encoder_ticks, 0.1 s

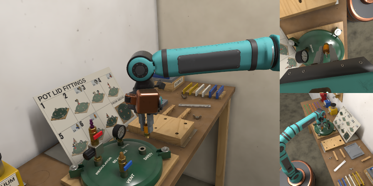R joints -50 1 92 0 87 -63, 451 466 1025, 0 -1 -100, -92 -40 0, 19. Camera -115 829 1429, 79 -48 -37, -55 -83 -8
1476,2060,3094,2043,3038,1327,19

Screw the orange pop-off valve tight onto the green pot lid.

1452,2079,3085,2047,3025,1352,0
